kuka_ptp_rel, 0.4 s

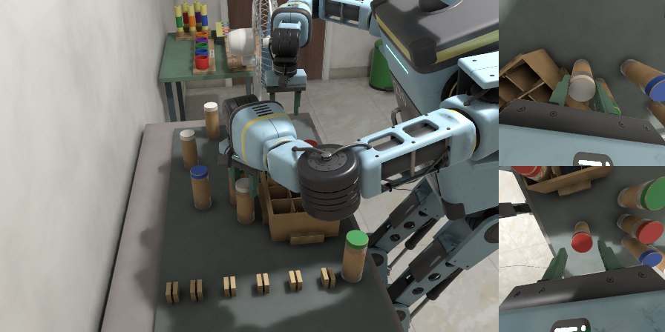R joints 115 51 -98 128 88 -85 -18, 382 -200 158, 1 0 -100, 100 9 1, 58. L joints 102 26 -89 94 -99 88 -62, 501 99 111, 1 0 -100, 77 -64 1, 43. Torso joints 449. Base. Camera 475 909 752, 1 -81 -58, -100 1 -3

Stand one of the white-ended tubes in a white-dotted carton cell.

R: PTP_REL {A1 0.00, A2 0.03, A3 0.01, A4 0.05, A5 -0.01, A6 0.00, A7 0.03}
L: PTP_REL {A1 1.09, A2 0.12, A3 0.69, A4 0.46, A5 1.06, A6 1.16, A7 0.22}
L: GRIP(38.0)
